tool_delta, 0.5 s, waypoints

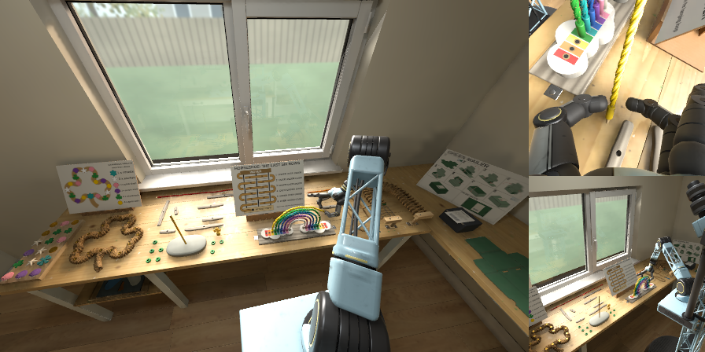R 364 875 698, -59 78 -21, -51 -16 85, 27, tips 0 -27 158, 30 123 159, 0 24 160, -30 125 157. Base. Camera 905, 0 65 76, 100 0 0

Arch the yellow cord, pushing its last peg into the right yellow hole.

R499494496500502521487t500506500i500503497m500492500r500500500 B500500500
